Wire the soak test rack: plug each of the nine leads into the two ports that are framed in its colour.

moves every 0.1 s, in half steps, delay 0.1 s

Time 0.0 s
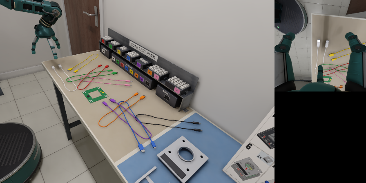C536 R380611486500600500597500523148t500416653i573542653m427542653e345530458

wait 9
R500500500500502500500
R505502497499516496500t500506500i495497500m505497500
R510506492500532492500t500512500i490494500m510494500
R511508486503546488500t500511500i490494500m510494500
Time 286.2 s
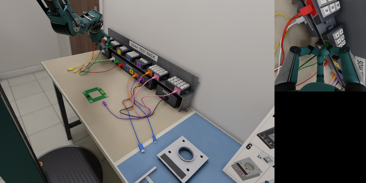C536 R461610518545581538588467465001t500492637i506504635m490505637e434549426

R523496519
R524496518
R524496518
R523496517
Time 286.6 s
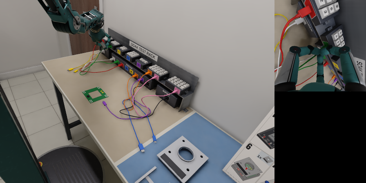C536 R461609518545581537588468465001t500492637i506504635m490506637e435548428

R517498511
R507500504
R501500499
R499500496
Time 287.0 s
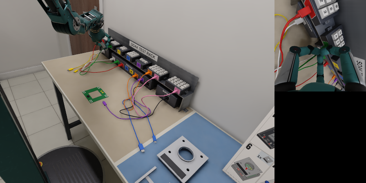C536 R461609518545581538588467464001t500492637i506504635m491505637e434549427

R498500496
R498502496
hold
R497502497t500507495i494496495m508495494
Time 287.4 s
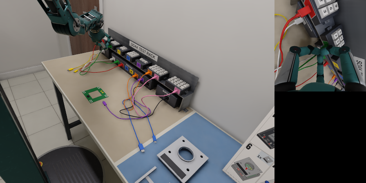C536 R461609518546580538587467464001t500492637i506504636m491505637e434549426

Rm508495493
R496500496t500504496i497498496m505497495
R494500494t500497498i503502499m499500498
R491500492t500492499i508504500m495503499
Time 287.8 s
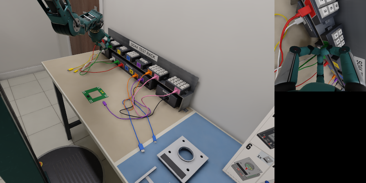C536 R461609518546580538587467464001t500492637i506504635m491505637e434549426

R489498492t500491501i508504502m494504501
R487494490t500494501
R481490485t500498500
R468478475
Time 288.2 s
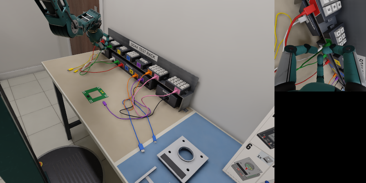C536 R458609516546581538588467464016t500483637i514508636m486508637e432551424

R461468468
R473476477
hold
hold
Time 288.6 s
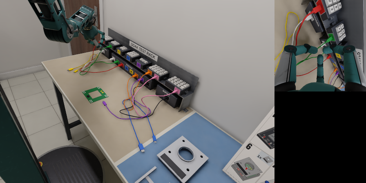C536 R452604510546580538588467465017t500483636i514508637m485509637e429554418

hold
hold
R500500500
R496500496500490500500
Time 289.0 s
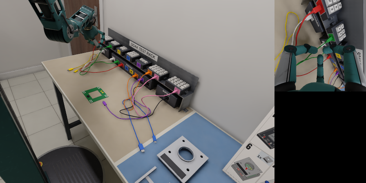C536 R452604511546581538588467464017t500483636i514508637m485509637e429554418

R490500493500474500500
R486500489499456501500
R481500485499442501500
R480500483499434501500
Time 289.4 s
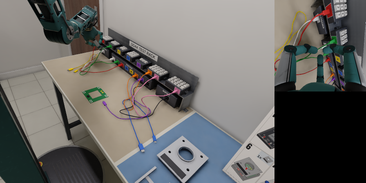C536 R449604509535581547594467487017t500483636i514508637m485509637e430554416

R478502482497430503500
R477502483497430503500
R478500485499432501500
R479500488501432499500
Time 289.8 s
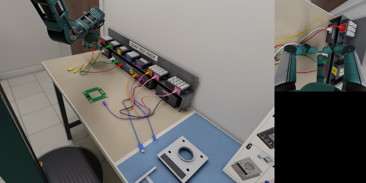C536 R444604505506582557588469535017t500483636i514508637m485509637e433554416

R477502486503432497500
R476502488506432497500
R476502491507432498500
R477502495507432501500
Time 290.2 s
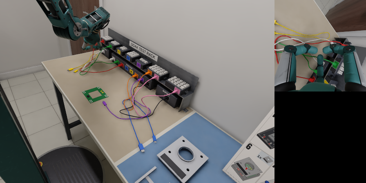C536 R438605503478580556559465573017t500483636i514508637m485509637e437551421

R480502500507432504500
R483504503507432504500
R483504500503430503500
R479500493497432500500
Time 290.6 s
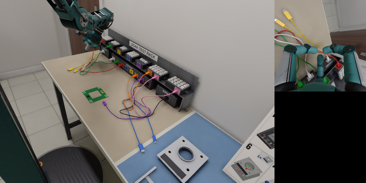C536 R433606502451576541518462591017t500483636i514508637m485509637e441545431

R476496485491432495500
R474496478490432487500
R471496475493434485500
R470498477495434485500
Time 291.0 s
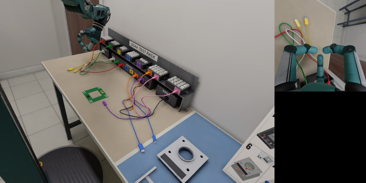C536 R427605498442581509468468589017t500483636i514508637m485509637e440532447

R470498477500432489500
R470498479503432491500
R470500482501432493500
R473500485501436496500
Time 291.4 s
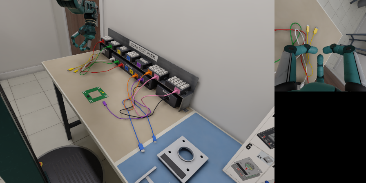C536 R421605492451585481427472562017t500483636i514508637m485509637e431529452

R477500489503444497500
R481502490501456499500
R486502492500468500500
R493500496500480500500
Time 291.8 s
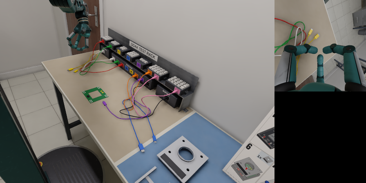C536 R417605489464586465408473529017t500483636i514508637m485509637e423529452

hold
hold
R499500501
R499508499e500508500
R499522499e499524499
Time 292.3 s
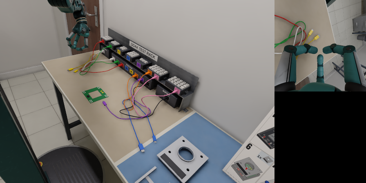C536 R416605489466586463407473523017t500483636i514508637m485509637e421529452

R500540500e499534501
R501550501e499534507
R501550501e499532507
R500544500e499536504
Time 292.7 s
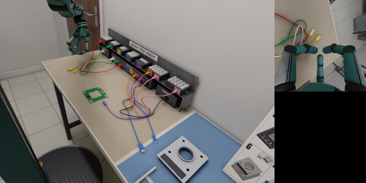C536 R416613489466586463407473524017t500483636i514508637m485509637e421535453

R500538500e499542499
R500538500e499542499
R500538500e500540500
R500536500e499540499
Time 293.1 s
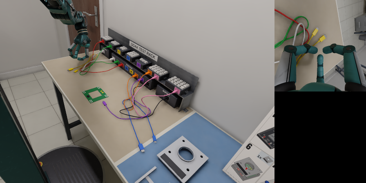C536 R416622489466586463407473524017t500483636i514508637m485509637e421543453

R500528500e498546493
R500514500e500538492
R500504500
hold
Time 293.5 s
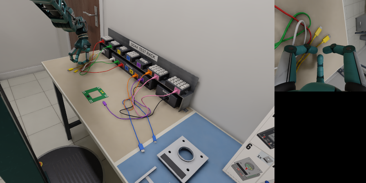C536 R416628489466586463407473524017t500483636i514508637m485509637e421552452

hold
hold
R493504496502500504500
R486506492504498510500
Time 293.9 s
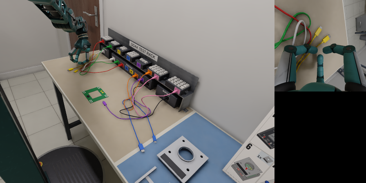C536 R416628489466586463407473524017t500483636i514508637m485509637e421552452

R477508486506498517500
R471510484509498522500
R473510485509498522500
R476510488507498518500
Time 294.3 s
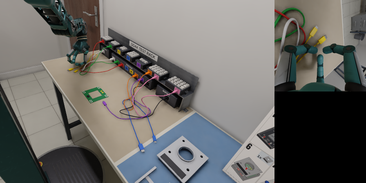C536 R411630486457584466410462521017t500483636i514508637m485509637e422559446

R486512495
R496516496
R505510491
R514506483
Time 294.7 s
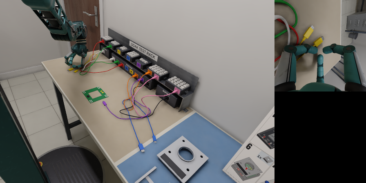C536 R408632485450581468413454519017t500483636i514508637m485509637e422562442

R517504480496500493500
R515506481490502482500
R505510491487502473500t500499501
R497512500485500472500
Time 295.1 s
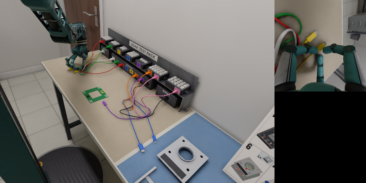C536 R411633481455583466411460521017t500484636i514508637m485509637e422564440

R496508502491500480500
R499504501497500492500
hold
hold
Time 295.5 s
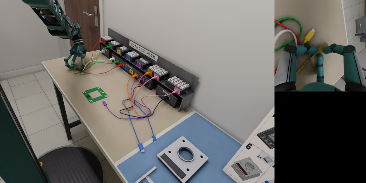C536 R411635481467586460406475523016t500483637i514508637m486508636e418558446

R501504499t500503500i497498500m502499501
R501506499t500505500i495497500m504498500
Rt500505500
Rt500505500i495497500m504498500
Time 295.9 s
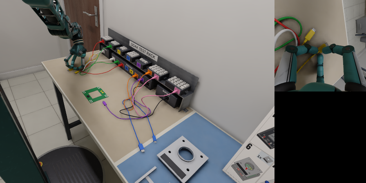C536 R411635481467586461406475523012t500486637i512507637m487507636e418558446

Rt500505500i495497500m504498500
Rt500505500i495497500m504498501
Rt500501498i497499498m502499498
Rt500502496i496498496m505497495
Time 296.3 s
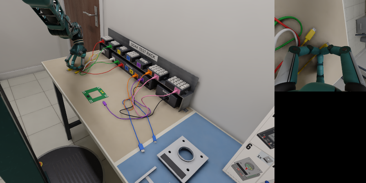C536 R411635481467586461406475523004t500490638i508504637m489506638e418558446

Rt500502497
R500502494t500505498i495497497m506497497
R500496494t500506497i494497497m507496496
R500486497t500506497i493496496
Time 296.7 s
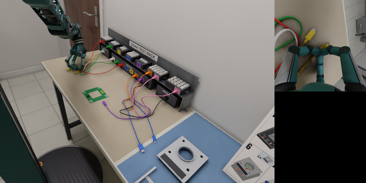C536 R411635481467586461406475523001t500491636i506503635m491505635e418558446

R500478500m507496495
R500478500t500506497i492496495
R500486500t500506496i492495494m508496494
Rt500507495i491495493m508495493
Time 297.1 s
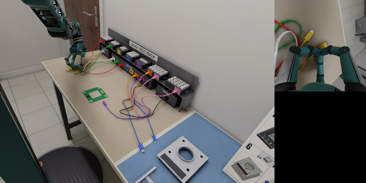C536 R411631481467586460406475523000t500492636i506503635m493504636e418560444

Ri490494493m509495493
Rt500507495
R509496514t500504496i493496494m506496494
R519490532503500500500t500498499i501500498m500500498
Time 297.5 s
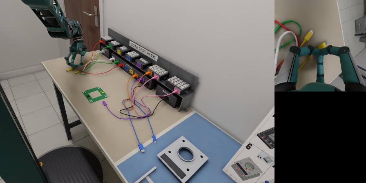C536 R411631481467586460406475523000t500493636i506503636m493504636e418560444

R523488539504500501500t500491500i508505500m494504500
R522490532t500490501i510506502m492505501
R512494520503500500500t500493501i508504502
R504498507m497502501
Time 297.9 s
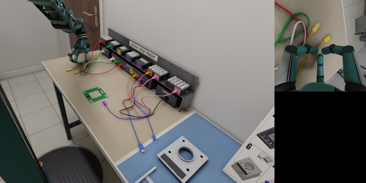C536 R416628488467586462406474523015t500484636i513508636m487507636e420553452

hold
Rt500501500i499500500
hold
R494502497502500504500
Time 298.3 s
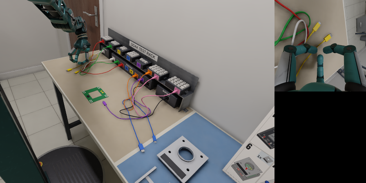C536 R416628489467587463406474522018t500483636i515509636m485508636e421552452

R489504492502500510500
R480506483505500515500
R473508477508498521500
R471508472508498524500
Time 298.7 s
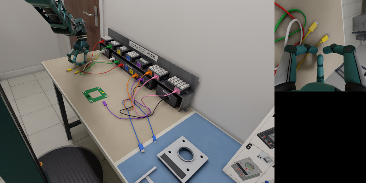C536 R412629486460584465409465521017t500483636i514508636m485508636e421557448

R475506476506498523500
R484510485503498514500
R493516496
R501514496
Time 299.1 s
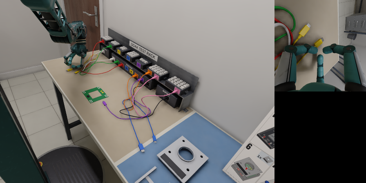C536 R408631482450580467414453518017t500483636i514508636m485508636e422564440

R507506490
R510504484497500494500
R510506484493502485500
R504510490488502475500
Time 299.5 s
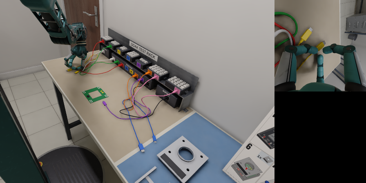C536 R409633480452581466412456519016t500484636i514508636m485508636e423565439

R499512499484500471500t500499501
R496508502488500478500
hold
R500502500
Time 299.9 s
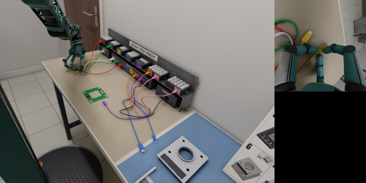C536 R409635479466585459406474523016t500483637i514508636m486508636e418560445

hold
Rt500501500i499500500m500500501
Rt500505500i496498500m504498501
R500504500
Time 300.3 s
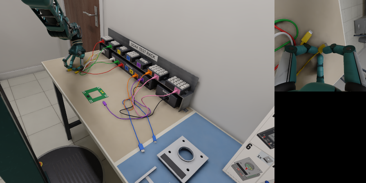C536 R409635479466585459406474523016t500484637i514508636m486508636e418559445

Rt500505500i496498500m504498500
R501504496t500505500i496497500m505497500
Rt500505500i496498500
Rt500505500i496497500m505497500
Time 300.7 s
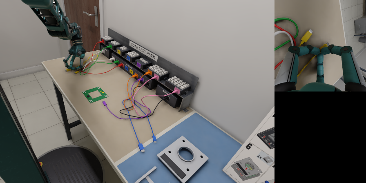C536 R409635480466585460406473523004t500490637i509505637m491505637e418559445

Rt500502498i498499498m503498497
Rt500506495i493496495m508495494
Rt500509493i490494492m512493490
Rt500510493i490494492m513493490
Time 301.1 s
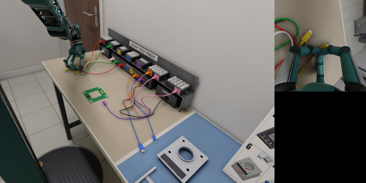C536 R409635480466585460406473523001t500491637i506504635m491505637e418559445

R501498496
R501490496
R500480497t500508494i492496494m511494492
R500474500t500508495i493496495m510494493
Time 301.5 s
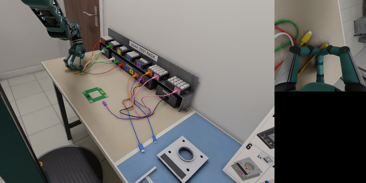C536 R409633479466585459406474523000t500491637i506503636m491505637e418560444

R500478500
R500484500
R500490500
hold
